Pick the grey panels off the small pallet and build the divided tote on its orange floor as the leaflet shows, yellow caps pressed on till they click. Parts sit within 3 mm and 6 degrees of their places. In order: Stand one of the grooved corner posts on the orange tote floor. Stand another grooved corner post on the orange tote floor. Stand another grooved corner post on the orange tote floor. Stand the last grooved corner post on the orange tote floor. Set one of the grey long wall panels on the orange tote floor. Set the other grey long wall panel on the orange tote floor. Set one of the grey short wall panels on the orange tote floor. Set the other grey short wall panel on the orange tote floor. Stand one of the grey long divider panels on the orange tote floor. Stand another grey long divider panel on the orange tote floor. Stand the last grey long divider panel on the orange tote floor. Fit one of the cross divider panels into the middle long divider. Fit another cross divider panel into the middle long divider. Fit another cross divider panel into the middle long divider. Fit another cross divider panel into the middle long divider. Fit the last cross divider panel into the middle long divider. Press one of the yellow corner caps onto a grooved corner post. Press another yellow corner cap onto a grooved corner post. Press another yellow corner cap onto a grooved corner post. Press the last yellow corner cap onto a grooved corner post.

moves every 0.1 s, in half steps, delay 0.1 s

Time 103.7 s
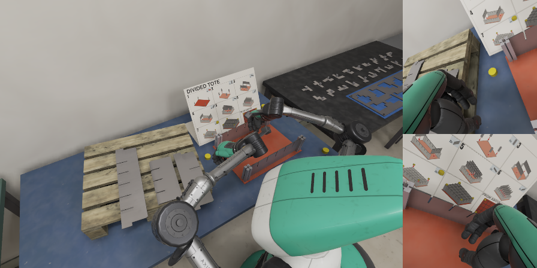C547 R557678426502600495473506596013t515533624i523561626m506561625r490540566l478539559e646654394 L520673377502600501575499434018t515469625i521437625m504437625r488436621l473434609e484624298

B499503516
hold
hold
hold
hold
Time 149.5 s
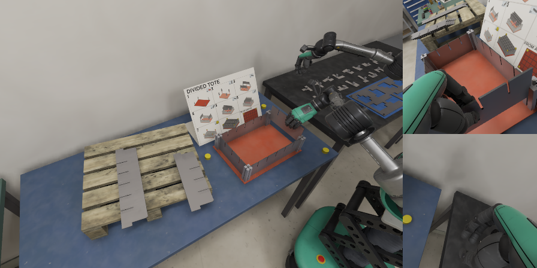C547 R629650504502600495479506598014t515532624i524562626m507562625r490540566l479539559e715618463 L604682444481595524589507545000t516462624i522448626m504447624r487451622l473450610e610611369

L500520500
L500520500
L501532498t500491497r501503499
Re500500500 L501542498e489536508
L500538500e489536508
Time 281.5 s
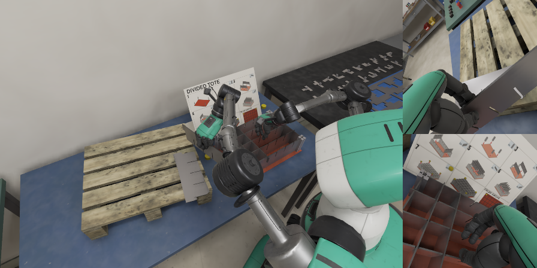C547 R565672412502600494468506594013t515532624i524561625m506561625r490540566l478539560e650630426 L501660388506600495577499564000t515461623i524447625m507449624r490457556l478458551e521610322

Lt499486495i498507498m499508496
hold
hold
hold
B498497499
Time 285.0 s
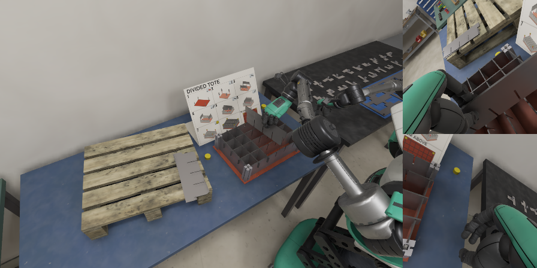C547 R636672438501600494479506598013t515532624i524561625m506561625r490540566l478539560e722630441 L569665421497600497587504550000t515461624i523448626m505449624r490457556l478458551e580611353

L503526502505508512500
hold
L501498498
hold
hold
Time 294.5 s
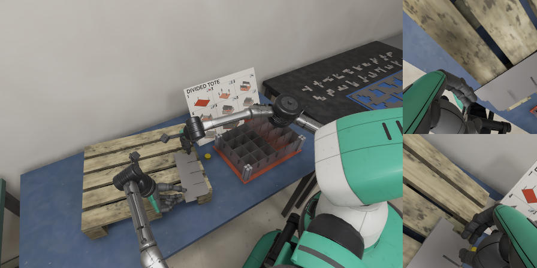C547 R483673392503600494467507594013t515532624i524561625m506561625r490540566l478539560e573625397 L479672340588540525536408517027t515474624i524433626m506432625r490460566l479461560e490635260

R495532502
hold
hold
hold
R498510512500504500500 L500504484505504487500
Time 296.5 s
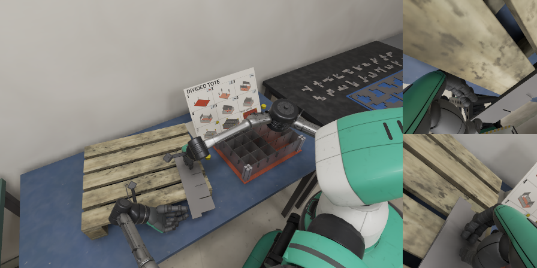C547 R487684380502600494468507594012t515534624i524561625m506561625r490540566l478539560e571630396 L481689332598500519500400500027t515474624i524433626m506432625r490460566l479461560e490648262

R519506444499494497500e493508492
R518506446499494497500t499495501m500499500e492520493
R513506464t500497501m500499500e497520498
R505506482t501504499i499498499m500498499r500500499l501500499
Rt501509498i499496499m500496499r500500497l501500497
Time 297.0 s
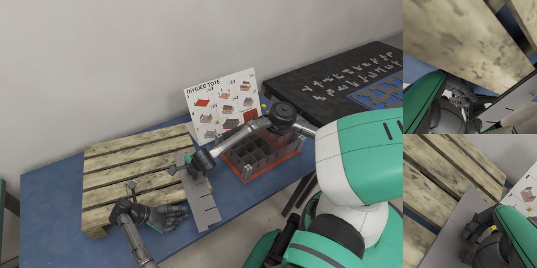C547 R490684369502600494464507593014t515532624i524561625m506562625r490540566l478539560e570632395 L481689332598500519500400500027t515474624i524433626m506432625r490460566l479461560e490648262

Rt501511497i499496499m500495498
Rr500500497l501500497 L503500502t500496500i500504500m500503500
R502504497t500502499m500498499r500500497 L520500509i500503499m500502499
Rt500497501i500501501m500501500r500500497l500500498 L540498518500498500500t501490498i499505499m500504499r500500498l500499498
Rt500495502i501503501r500500497l500500498 L551498524500496500500t500498500i500502500m500501500r500500499l501500500
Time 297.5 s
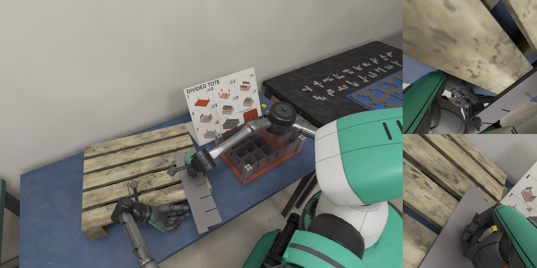C547 R490685369503600494464507593000t516542621i523556624m506558624r490540561l479539555e570632395 L484689333598500519500400500021t515471624i524436625m506434625r490460566l479461560e490648261

Rt500494502m500502501r500501498l500501499 L547498522t501494498i500504499m500503499r500500499l501500499
Rm500501501r500502500 L530500512t500503501i500499501m500501501r500500501l500500501
Rr500501501l500501501 L511500504
Rt499496501i500502501r500500502l500500502
Rt499495501r500500503 Lt500499500i500504500m500503500
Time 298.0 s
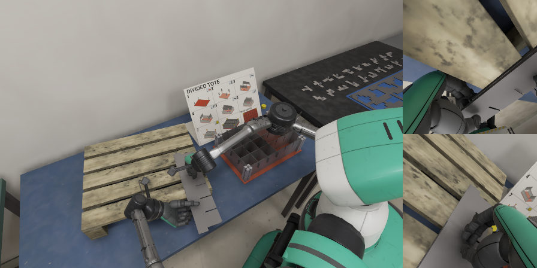C547 R490684369503600494464507593006t516539623i524559624m506560625r490541560l479540555e570632395 L492689337598500521500400501018t515469624i523437626m506437626r490460566l478461560e491648258

Rl500499502 Lt500495500i500507500m500506500
Rr500500502 Li500507499
Ri500501500l500500502 Lt500496500i500507499m500506500
Lt500496500i500506500m500506500
Rt500498501l501500500 Lt500496500i500505500m500506500
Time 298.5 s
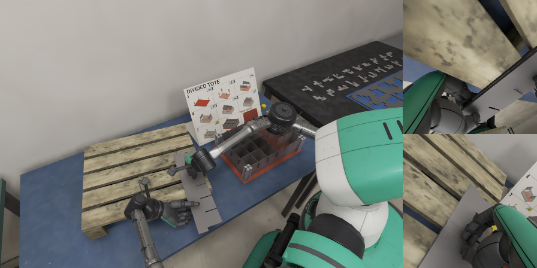C547 R490684369503600494464507593007t515538623i523560625m506560625r491541563l478539558e570632395 L492689337598500521500400501004t515464624i523446625m506444626r490460566l478461560e491648258

Rt500499501i500499500m500499500r500500499 Lt500495500
Rt500500501r499500498l500500498 Lt500496498i499503498m500502498
Rr499500497 Lt501489495i498506497m499505496r500500497l501500498
Rt500498501l500501498 Lt502483493i498509496m499508495
Rt500497501r500500499 Lt502483493i498510496r500500497l501500497
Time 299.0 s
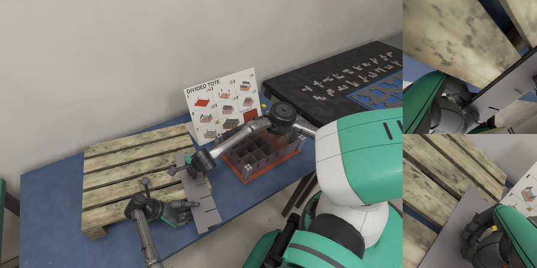C547 R490684369503600493464507593006t516538623i523559625m506559625r490541561l478540556e570632395 L492689337598500521500400501000t515462624i523448625m506448625r490460564l479461559e491648258

Ri500501500m500501500r500500501l501500500 Lr500500497
Rt500496501r500500502l501499501 Lr500500497l501500497
Rr500500502l500499502 L497500501r500500497
Rr500500502 Lr500500497l500500498
Rt499493501i500501500m500501500r500499503l500499502 Ll500500498
Rt499492501r500500502l500500502 Lr500499497l500499498
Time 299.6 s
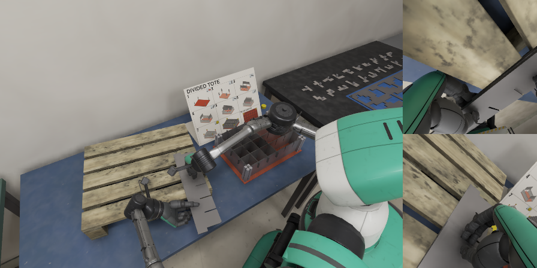C547 R490684369503600494464507593007t516538623i523560625m506560625r490541563l478539557e570632395 L492689337598500521500400501000t515461624i524448625m506448625r490460560l479461554e491648258

Rt499492502r500500502l501500502
Rt499493502
R500500500500500500500t499493502 Lr499499499l500499499
Rt499493502
hold
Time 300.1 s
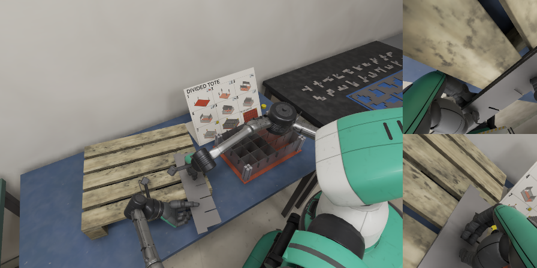C547 R490684369503600493464507593015t515531625i523561625m506561625r490540566l479539559e570632395 L492689337598500521500400501000t515461624i524449625m506448625r490459557l479459552e491648258

Lr500498499l500499499
L500500500
Rt501498500
Rt501499500
L502500501
Rt501500500
Rt501501500
R500500500
Rt501501500
Rt501502500
hold
Rt501502500
hold
Rt501502499
hold
hold
Rt500501500
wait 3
Rt499500500
hold
L502500501
hold
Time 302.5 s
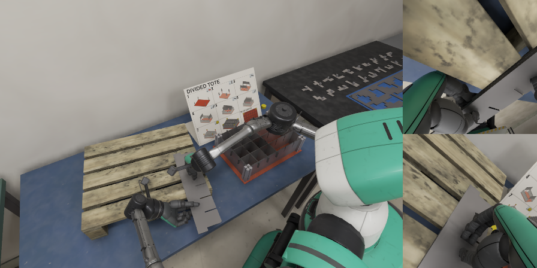C547 R490684369503600494464507593013t515533624i523561625m506561625r490540566l479539559e570632395 L492689337598500521500400501000t515461624i524449625m506448625r490457556l478458551e491648258

Rt499499500
Lm500506497
R500496500t500496500i500503500m500503500
R500464504t500495500
R500426509t500499500i500499500m500499500 L500496500
R505410516t501505499i500498500 L497474498
R514420519t500502500i500500501m500499500 L494448499
R536448529t500501500i500501500e533460532 L493436505498498503500
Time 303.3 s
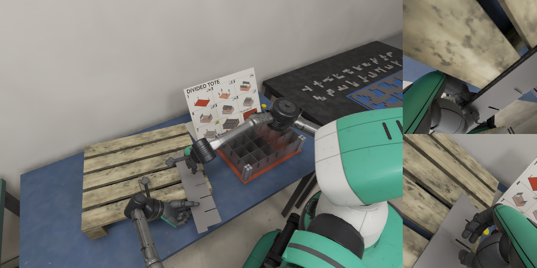C547 R490673371503600494464507593015t515531624i523562625m506561625r490540566l479539559e571626395 L492687337598500521500400501000t516461624i524448625m507448625r490457556l478458551e491648258

R562480541500502500500t500504499i500498499m500498499r500500499l500500499e550468555 L494440515497496510500
R579504551t500499500i500499500m500500501r500500501l500501500 L497450530494494519500
R587512553t500503500i500497500m500499500r500500499l500500499e572488572 L501458548491494529500
R591516555t501506498i500496499m500497499r500500497l500500498e577478563 L504464559488492534500
R591516555500502500500t500499501i501500500m500501500r500500501l500500501 L505466562489490537500
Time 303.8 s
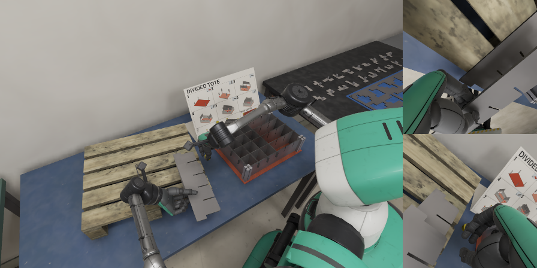C547 R505667381502600494465507593012t515534624i523561625m506561625r490540566l479539559e584620409 L490674343596513524512401505000t516461623i524448625m507448625r490457556l478458551e490642260

R592518553i500502501m500501501r500500502 L506468558487490536500
R590518552501502498500r500500502 L506468558487490536500
R591518555i500501500 L507470557487490536500
R591518555 L510472556487490536500
R589516554501502498500 L512474552485490535500e509452553
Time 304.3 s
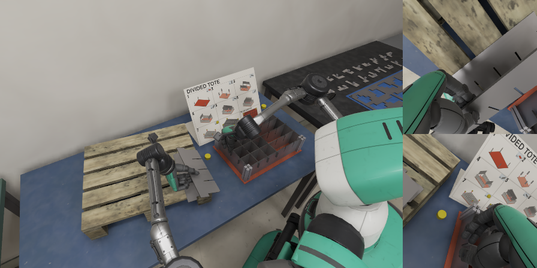C547 R529672395502600494466506594013t515533625i524561626m506561626r490540566l478539560e607620423 L491667359584546528542411519000t516461623i524448625m507448625r490457556l478458551e490632271

R589516554 L513478551483490534500
R589516554 L515478547483490534500
R590518552 L516482545482490536500
R590516552502502501500 L519482545482490536500
R587516550 L520484543483490534500
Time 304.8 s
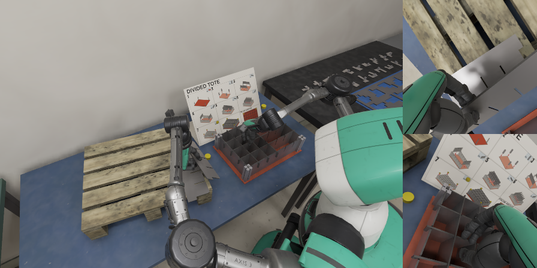C547 R552676409502600495467506594013t515533625i524561625m506561626r490540566l478539560e635626429 L493663372563573525564432536000t516461623i524448625m507448625r490457556l478458551e493621286

R557510534 L522488539482492533500
R523504513 L521490537482490533500
R502500501 L520494534480490532500
L521494532480490532500
L525496532477492533500e558480573
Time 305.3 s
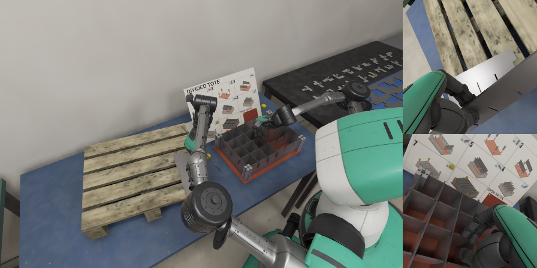C547 R564678416501600495467505594013t515533625i524561625m506561626r490540566l478539560e651631428 L497660382537592515576461551000t516461623i524448625m507448625r490457556l478458551e503614304

L528496532477490533500e564484574
L526498531478490531500e567494574
L523500529479492530500e567504569
L514500519487494520500e547506547
L507500508
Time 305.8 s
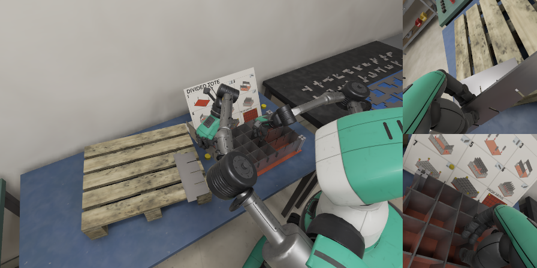C547 R564679416501600496468505594013t515533625i524561625m506561626r490540566l478539560e650631428 L502660389509600497578495562000t516461623i524448625m507448625r490457556l478458551e519611322

L500498500501500503500
hold
hold
hold
Li497511496 B499499500
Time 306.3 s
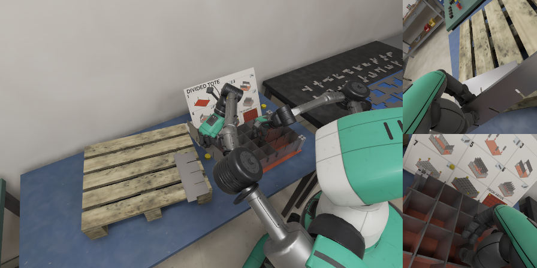C547 R564678415501600496468505594013t515533625i524561625m506561626r490540566l478539560e650631428 L503660390505600495577499563000t516461623i524448625m507448625r490457556l478458551e522612325

L501498498 B497494499
B494487497
R503498502500500500500 B491480494
R507500504 B487474492
B484468491
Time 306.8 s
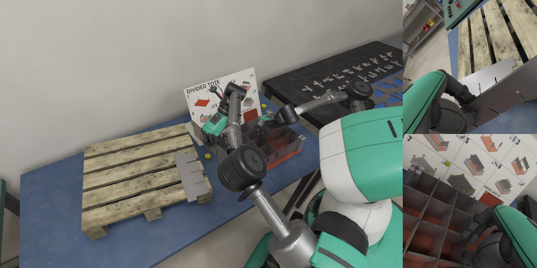C547 R569678418502600496468505595013t515533625i524561625m506561626r490540566l478539560e656631430 L508660393505600495578499563000t516461624i524449626m507448625r490457556l478458551e526611328

B481463490
B479458489
B477455488
B476453488
B475452487
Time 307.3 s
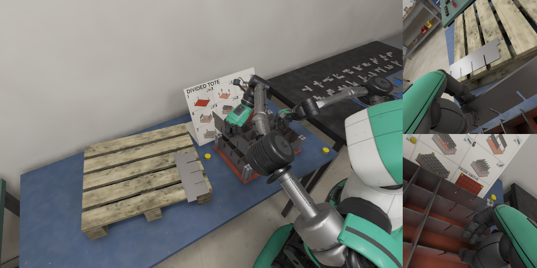C547 R594678428501600496472505596013t515533625i524561625m506561626r490540566l478539560e681631437 L532660406505600495580499560000t516461624i524449626m507448625r490457556l478458551e547612340

B476452487
B476453487
B478456488
B479459489
B482464490
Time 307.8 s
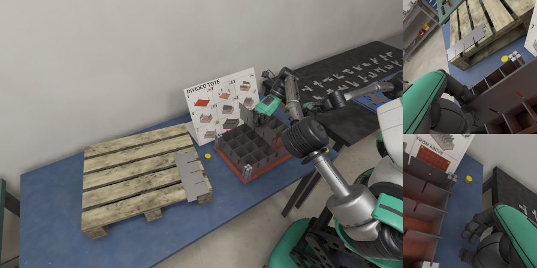C547 R625679440501600495476505597013t515533625i524561625m506561626r490540566l478539560e712631444 L562660420504600494583499556000t516461624i524449626m507448625r490457556l478458551e574612353

Lm499505498 B484469492
B488476494
B491482496
B495490497
hold
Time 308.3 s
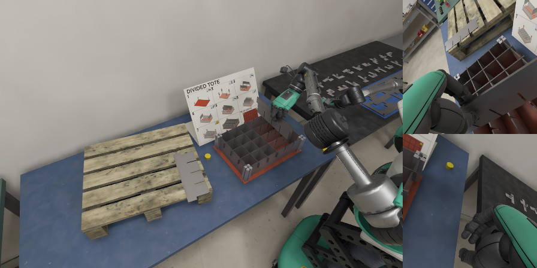C547 R644679446501600495479505598013t515533625i524561625m506561626r490540566l478539560e731631448 L580660428504600494584500554000t516461624i524449626m507447625r490457556l478458551e590612361

hold
hold
hold
hold
hold
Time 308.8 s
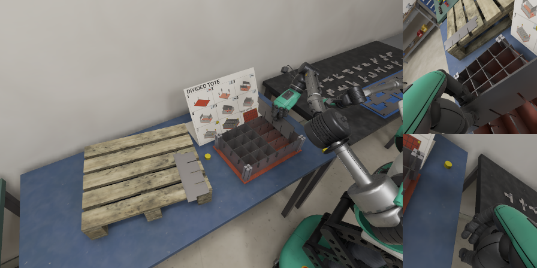C547 R644679446501600495479505598013t515533625i524561625m506561626r490540566l478539560e732631448 L581660428504600494584499554000t516461624i524449626m507447625r490457556l478458551e592612361

hold
hold
L500518500497496505500
L502538501493492512500e520518522
L503548504490490515500t503484494i497510495m499507497e529524525
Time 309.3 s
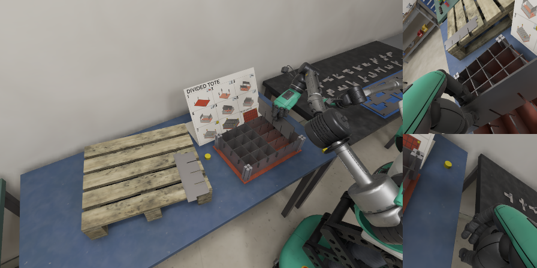C547 R644678446501600495479505598013t515533625i524561625m506561626r490540566l478539560e732631448 L581661428503600494584501554000t516461624i524449626m507447625r490457556l478458551e592612362

L503544504491492513500e530524528
L502528501495496509500e518514517
Le508502507
hold
L498498499500500500500
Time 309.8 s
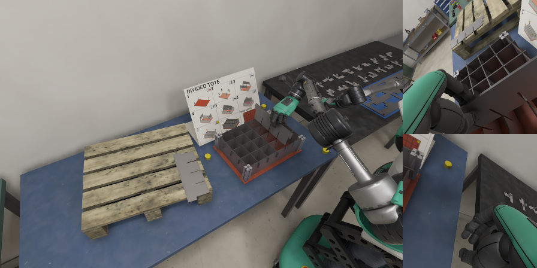C547 R645678446501600495479505598013t515533625i524561625m506561626r490540566l478539560e732631448 L581670429495599488580512558000t516461624i524449625m506448625r490457556l478458551e597616366

L500496500
hold
hold
hold
L500500500498498499500
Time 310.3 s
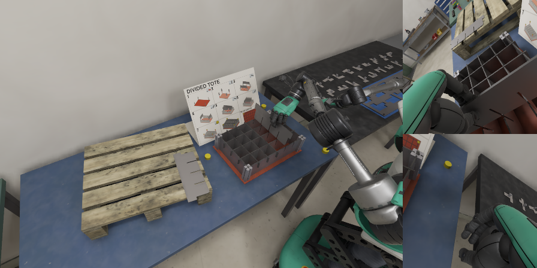C547 R645678446501600495479505598013t515533625i524561625m506561626r490540566l478539560e732631448 L581670429495599487580512558000t516461624i524449625m506448625r490457556l478458551e597616366

L500502500495498497500e514504508
Le514500508
hold
hold
hold
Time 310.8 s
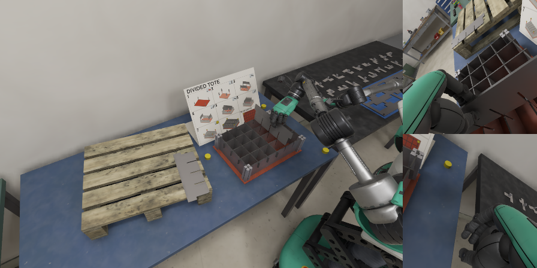C547 R645679446501600495479505598013t515533625i524561625m506561626r490540566l478539560e732632448 L581670429496599485580512559000t516461624i524449625m506448625r490457556l478458551e599617367

hold
hold
L500504500
L500510500
L500514500498500499500
L500514500
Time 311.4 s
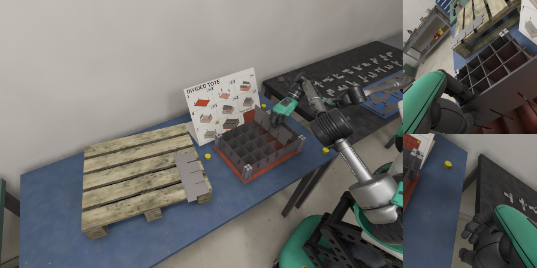C547 R645679446501600495479505598013t515533625i524561625m506561626r490540566l478539560e732631448 L581672429496599485580512559000t516461624i524449625m506448625r490457556l478458551e599617368

L500510500
hold
L501498498
hold
L501500498
